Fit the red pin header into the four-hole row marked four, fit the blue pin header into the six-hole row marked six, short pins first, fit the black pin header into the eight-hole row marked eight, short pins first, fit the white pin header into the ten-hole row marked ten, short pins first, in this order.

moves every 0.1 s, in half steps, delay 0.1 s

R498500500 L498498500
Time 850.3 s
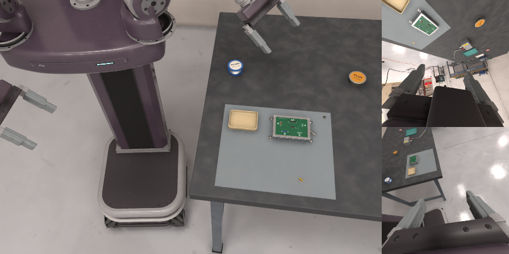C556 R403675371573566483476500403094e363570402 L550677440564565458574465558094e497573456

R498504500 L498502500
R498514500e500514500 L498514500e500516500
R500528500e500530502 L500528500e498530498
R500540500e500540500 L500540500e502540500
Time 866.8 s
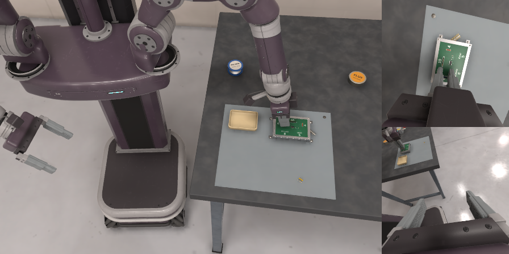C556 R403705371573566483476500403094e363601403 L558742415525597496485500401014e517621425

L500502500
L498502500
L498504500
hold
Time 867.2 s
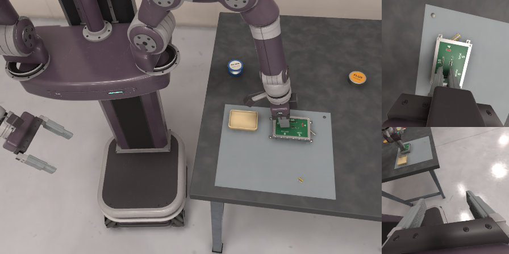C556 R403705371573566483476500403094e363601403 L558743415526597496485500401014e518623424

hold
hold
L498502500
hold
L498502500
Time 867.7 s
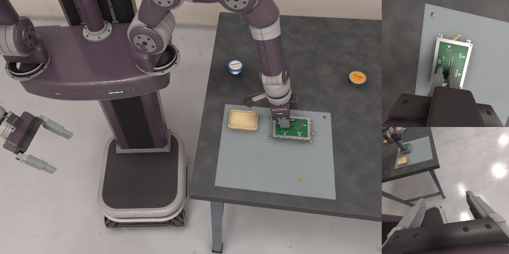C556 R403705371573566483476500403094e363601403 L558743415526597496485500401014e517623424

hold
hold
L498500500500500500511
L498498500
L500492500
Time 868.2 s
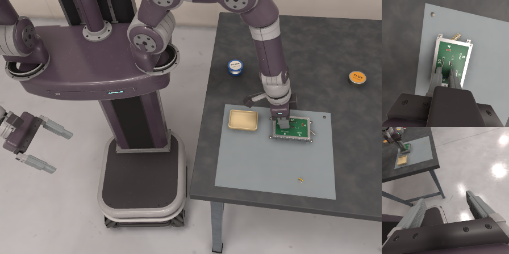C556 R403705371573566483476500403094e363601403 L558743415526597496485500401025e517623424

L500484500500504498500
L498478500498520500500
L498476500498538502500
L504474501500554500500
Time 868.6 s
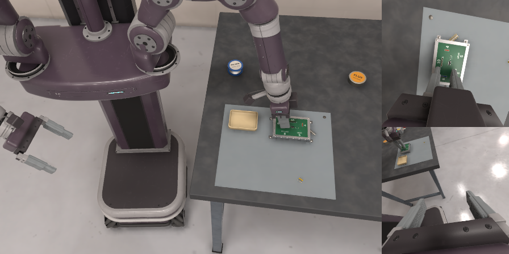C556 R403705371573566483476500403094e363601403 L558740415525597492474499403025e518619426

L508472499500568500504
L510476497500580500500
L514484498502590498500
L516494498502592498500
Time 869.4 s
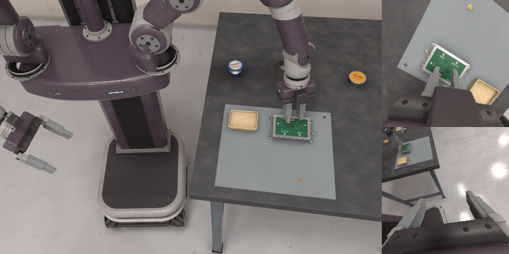C556 R403705371573566483476500403094e363601403 L563737414502597474400500492029e527622433

L500516500500536500500
L500508500500518500500
hold
hold
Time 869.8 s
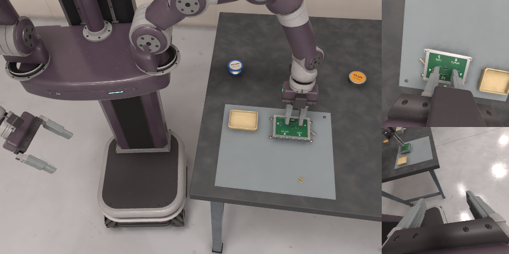C556 R403705371573566483476500403094e363601403 L563740414496597474401500515029e529625433

L498508500
L498518502
L500516502
L500506500
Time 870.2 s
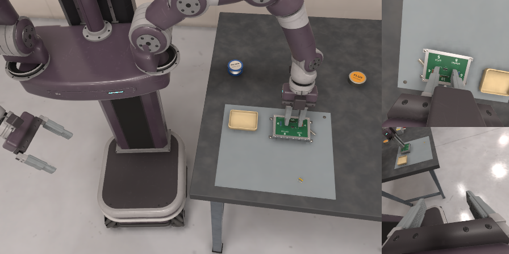C556 R403705371573566483476500403094e363601403 L563743414496597474401500515029e531627433

hold
L496498501
L498500500500500500496
hold
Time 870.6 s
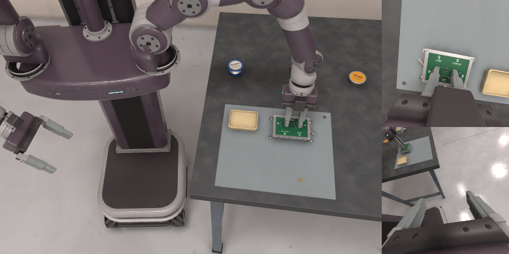C556 R403705371573566483476500403094e363601403 L563743414496597474401500515028e531628432

L498498500500500500496
hold
L498498500500500498496
hold
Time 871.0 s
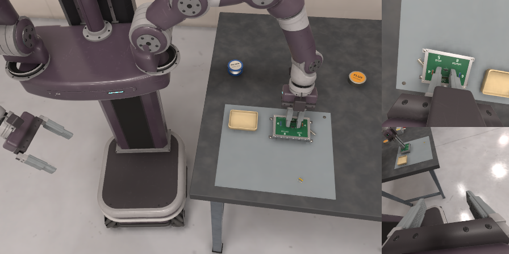C556 R403705371573566483476500403094e363601403 L563743414496597474401500515020e531627432

L498498500500500500496
hold
hold
L498492500500500500490
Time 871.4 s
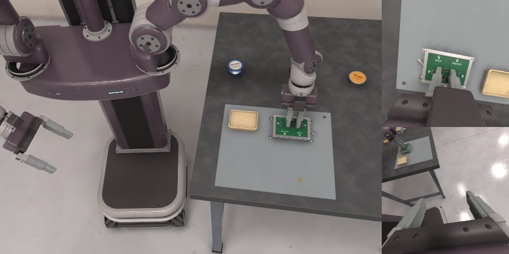C556 R403705371573566483476500403094e363601403 L563743414496597474401500515020e531627432

L498484500
L493476495
L486472486
L478478475
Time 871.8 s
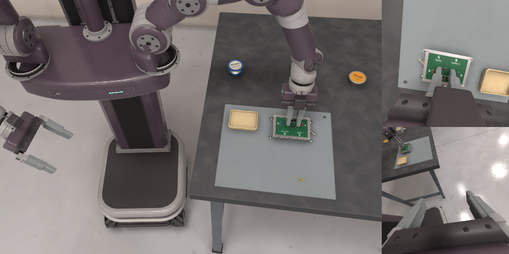C556 R403705371573566483476500403094e363601403 L563740413496597475401500514019e528624431

L471490468
L473504469
L481514476
L488516488
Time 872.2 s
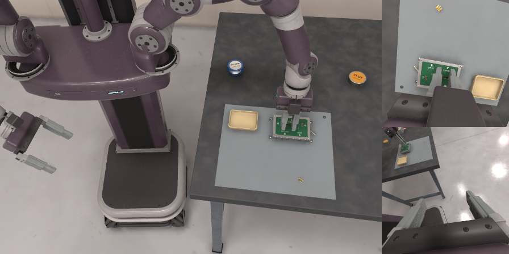C556 R403705371573566483476500403094e363601403 L557739406496597475401500515019e527623427

L493512495
L498504500500500498500
L498500502
hold
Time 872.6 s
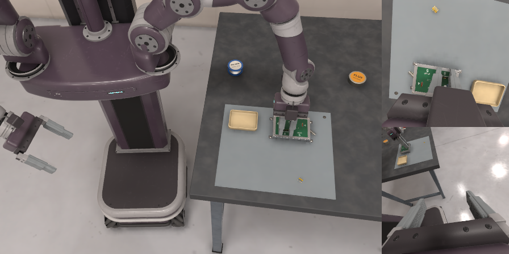C556 R403705371573566483476500403094e363601403 L557742405497597475401500515019e527624426

hold
L498500500
L498502500
L498502500
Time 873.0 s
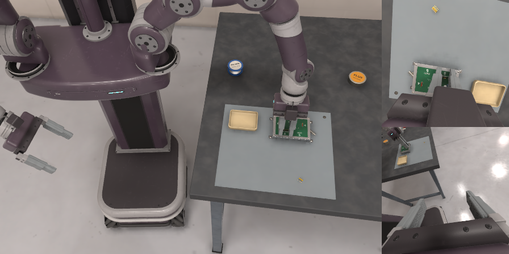C556 R403705371573566483476500403094e363601403 L556742405497597475401500515019e527624426

L498502500
L498504500
hold
hold
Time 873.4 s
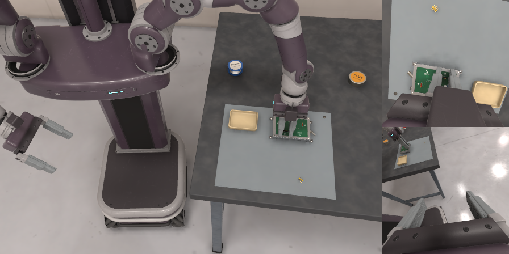C556 R402705371573566483476500403094e363601403 L556743405497597475401501514019e527625426

hold
L496502503
L495500505
L496502503
L498502500
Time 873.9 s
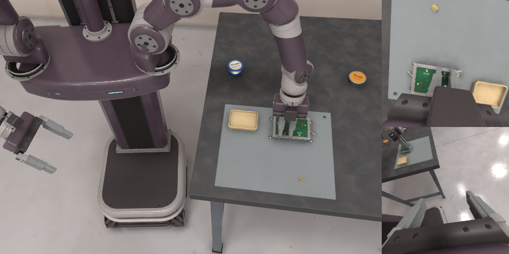C556 R403705371573567483476500403094e363601403 L556743405497597474401501515019e527625426

hold
hold
L498500500
hold
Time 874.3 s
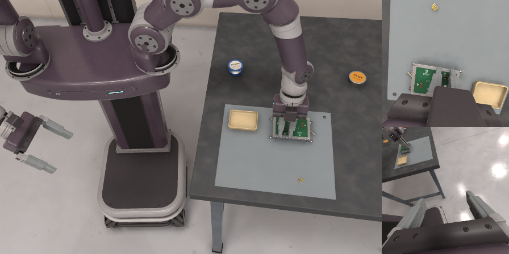C556 R403705371573566483476500403094e363601403 L556743405497597475401501515019e527625426

L498502500
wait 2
L498500500500500500511
L498498500
L498492500
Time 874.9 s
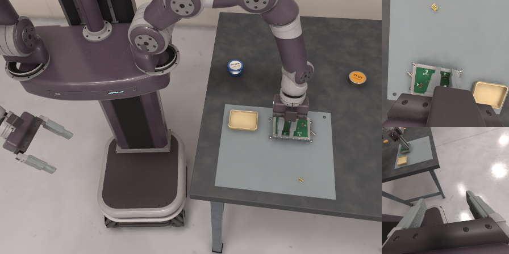C556 R403705371573566483476500403094e363601403 L556743405497597475401500515030e527625426

L500484502500498500500
L504476501504484499500
L514472500508468501500
L534472499511454505500
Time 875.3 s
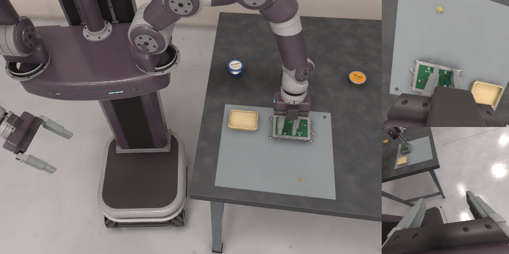C556 R403705371573566483476500403094e363601403 L558739405499597478400500502030e526622426

L554476498513446506485
L568486498513446504500
L571498500513448504500
L563506501511450505500
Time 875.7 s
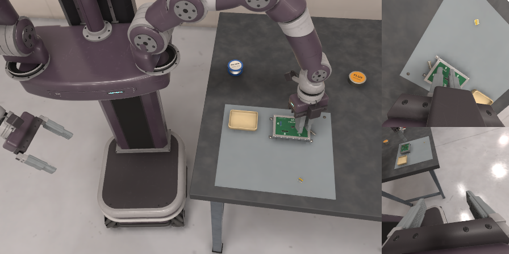C556 R403705371573566483476500403094e363601403 L572736405502599488408497462015e530624423

L553512501510454503500
L538518499508460501500
L526520498508464501500
L514518500506472501500
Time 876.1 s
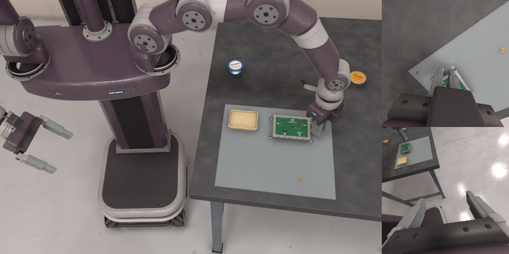C556 R403705371573566483476500403094e363601403 L582740405502600496424498435015e534633420

L506514501504480501500
L500508502502490500500
hold
L498498500
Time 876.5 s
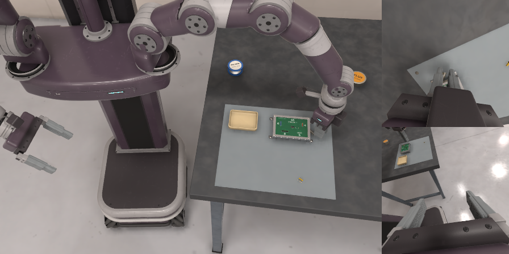C556 R403705371573566483476500403094e363601403 L583743405501600498431500428015e535635419

L498498500500500500500
hold
hold
L496506503
L495514505
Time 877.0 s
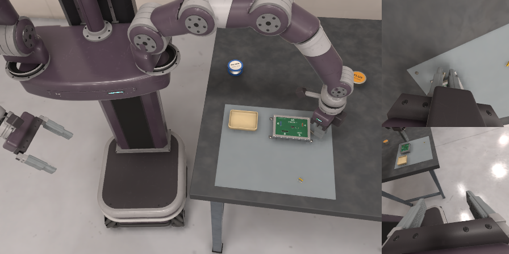C556 R403705371573566483476500403094e363601403 L582743405501600498431500428015e535636419

L495518505
L495518505
L495514505
L496508503
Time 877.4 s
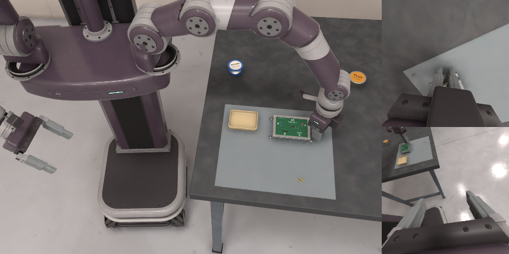C556 R403705371573566483476500403094e363601403 L582748406501600498431499428015e536638419

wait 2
L498498502
hold
L498498500500500500497
L498498500500500500496
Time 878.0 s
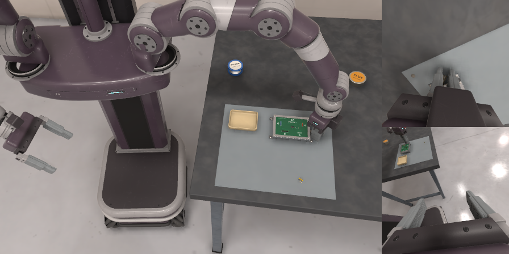C556 R403705371573566483476500403094e363601403 L582748406501600498431500428014e536639419

hold
L498498502500500500497
hold
hold
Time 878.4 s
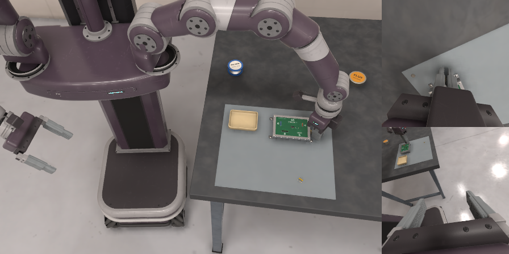C556 R402705371573566483476500403094e363601403 L581748406501600498431499428007e536639419

hold
hold
hold
L500500500500500498505
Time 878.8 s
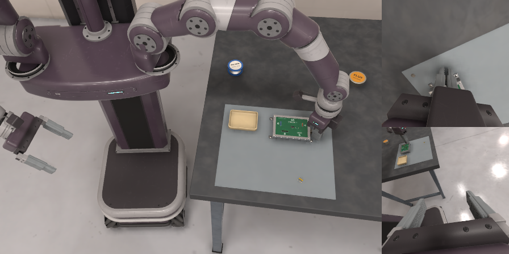C556 R403705371573566483476500403094e363601403 L581748406501600498431499428007e536639419

L502500500
L504500499
L504498497500500500497
L502498498
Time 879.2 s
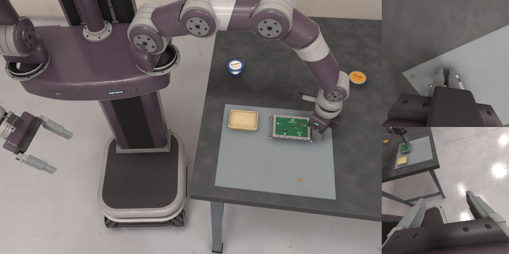C556 R403705371573566483476500403094e363601403 L582748406501600498431500428012e536639419

hold
hold
hold
L498498502500500500496
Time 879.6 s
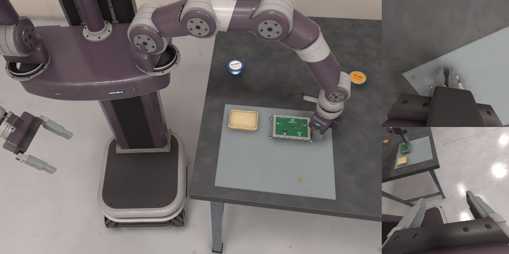C556 R403705371573566483476500403094e363601403 L582748405501600498431500428011e536639419

L498498500500500500509
hold
hold
L500492502500500500506
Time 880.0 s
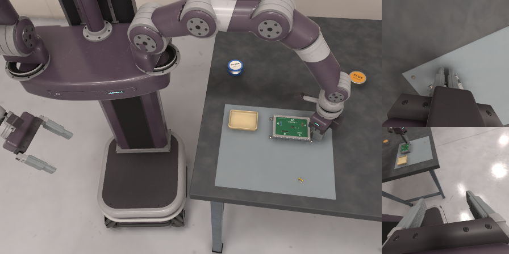C556 R403705371573566483476500403094e363601403 L582748405501600498431500428010e536639419

L499488504
L498490512
L495494521
L495496521
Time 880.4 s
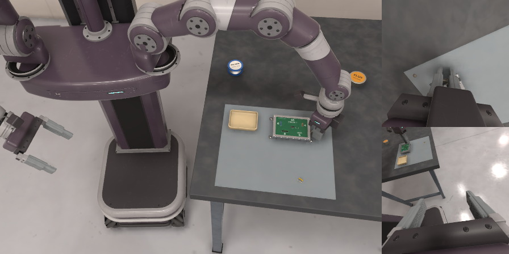C556 R403705371573566483476500403094e363601403 L582747407501600498431500428016e536638420

L497500519
hold
hold
hold
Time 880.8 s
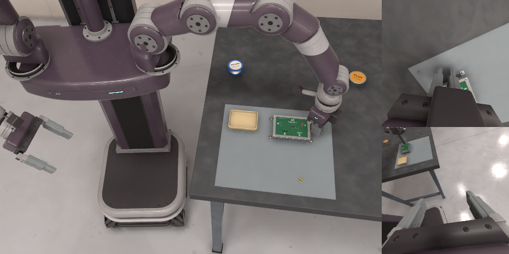C556 R403705371573566483476500403094e363601403 L582747410501600498431500428016e536637422

L498500502
hold
L498500502
L498500502
L498500502
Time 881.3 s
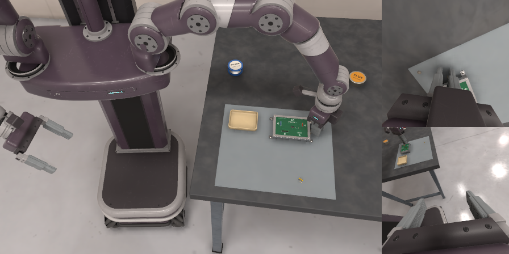C556 R403705371573566483476500403094e363601403 L582748410501600498431500428016e536638422

hold
L500498502
L501498504
L501498504
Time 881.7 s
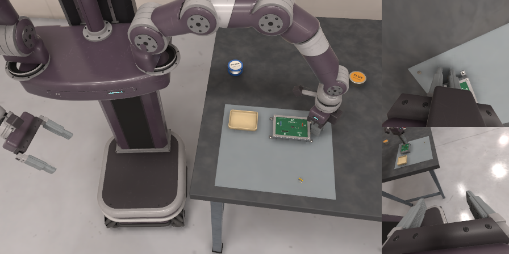C556 R403705371573566483476500403094e363601403 L582748410501600498431500428016e536638422

L501498504
hold
hold
hold
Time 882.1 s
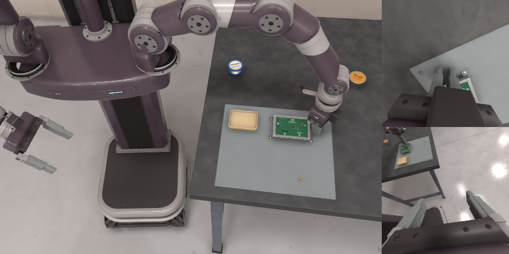C556 R403705371573566483476500403094e363601403 L583748411501600498431499428016e536638422

L500496500
L500494502500500498500
L500494502495500493500
L500494502488500488500
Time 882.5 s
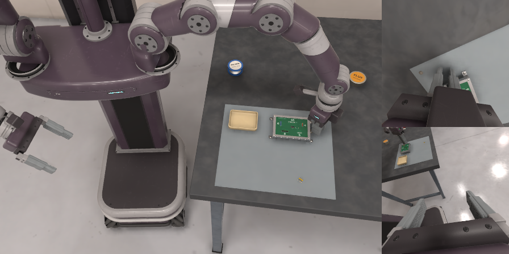C556 R403705371573566483476500403094e363601403 L583747411502600498431500428016e536637423

L498494502484500486500
L498496500486500486500
L498496500488500486500
L496496503488500490500
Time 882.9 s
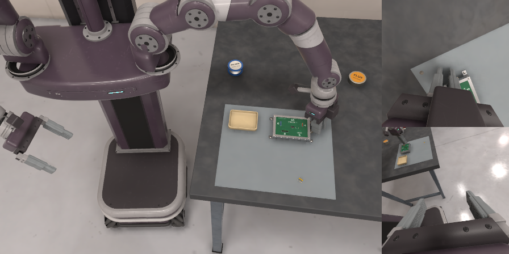C556 R403705371573566483476500403094e363601403 L583747411513598487431500428016e534633426

L497496505493500493500
hold
L498498500500500500500
hold
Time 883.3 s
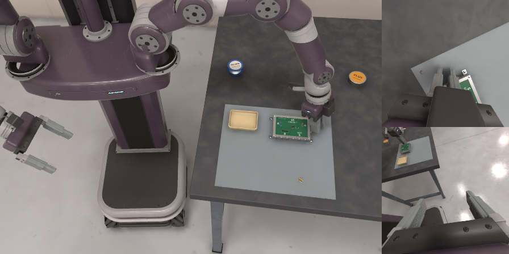C556 R403705371573566483476500403094e363601403 L583746411517597483431500428016e534633428

hold
hold
L498500500
L500502500
hold
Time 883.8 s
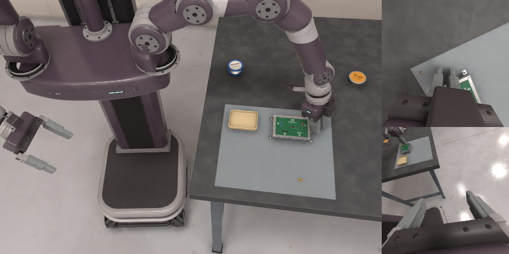C556 R403705371573566483476500403094e363601403 L583747411517597483431500428016e534633427

hold
L500498500
L502498498
hold
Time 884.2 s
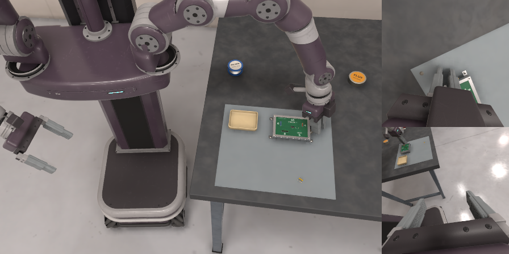C556 R403705371573566483476500403094e363601403 L583747411517597483431500428016e534634427

L500500498
L500500498
L502500498
L502500498
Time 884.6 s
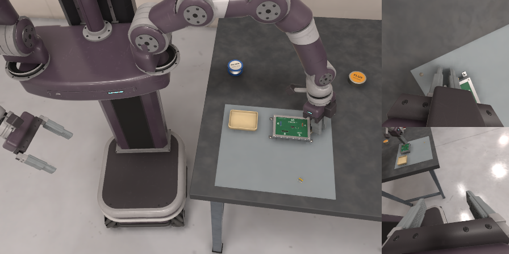C556 R403705371573566483476500403094e363601403 L584747410517597483431500428016e534634427

L502500498
L502496498
L502496498
hold
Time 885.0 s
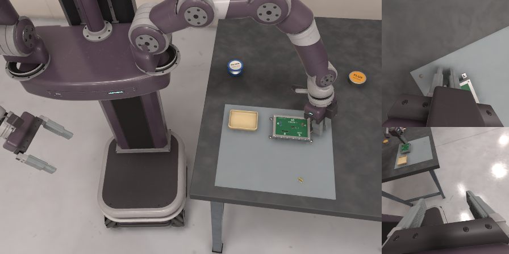C556 R403705371573566483476500403094e363601403 L585747410517597483431500428016e535634427

L500498500
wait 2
L498492500
L498488500500498500500
L496490501503488504500
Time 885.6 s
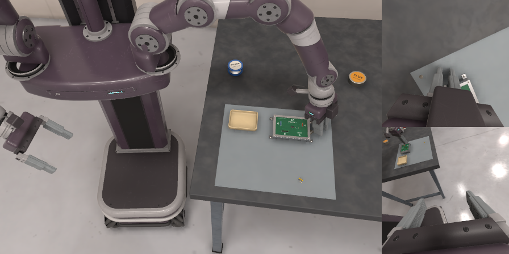C556 R403705371573566483476500403094e363601403 L585746410517597483431500428016e534634427

L494494501503478508500
L494498501503470510500
L494498501503466510500
L492500501506464511500
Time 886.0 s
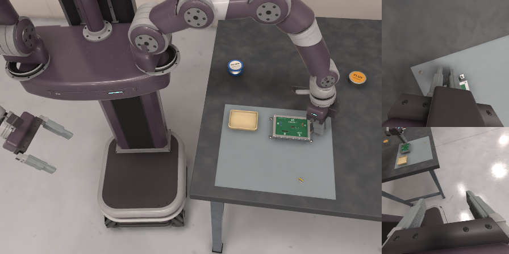C556 R403705371573566483476500403094e363601403 L584746410514598489445498416016e535633424

L490500499506464511500
L490500499504464512500
L492500501503464510500
L494502501505466509500
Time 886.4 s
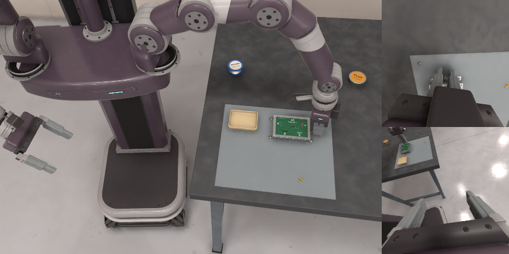C556 R403705371573566483476500403094e363601403 L582746410507600495471498404016e535635422

L492504499505470509500
L494502499503476508500
L496500501501484504500
L496500501500492502500
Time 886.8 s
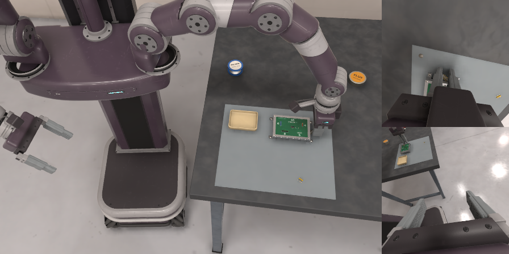C556 R403705371573566483476500403094e363601403 L581747409502600499492500400016e536637421

hold
hold
hold
L500500502
L500502500
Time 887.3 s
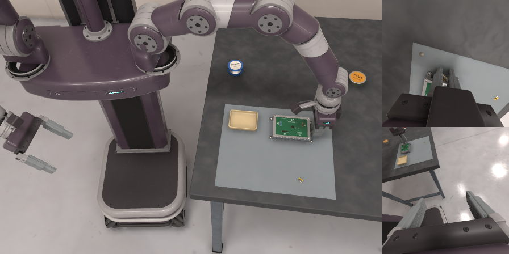C556 R403705371573566483476500403094e363601403 L581747409501600500494500400016e536637421

L500500500
L500498500
L500498498
L499498496
